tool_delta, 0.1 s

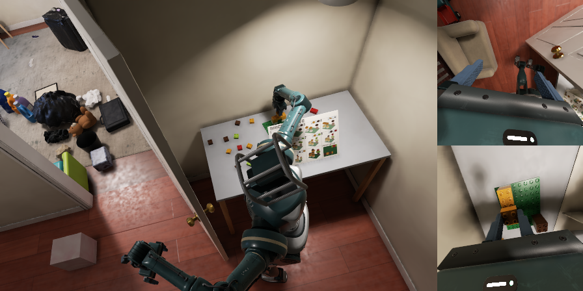R 188 1518 1248, 0 100 -1, 34 -1 -94, 30. L -396 1134 225, 0 100 0, 20 0 98, 110. Base. Camera 1625, -12 82 55, 99 14 0

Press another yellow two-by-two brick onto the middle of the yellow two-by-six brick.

R500499503500500500470 B500500500
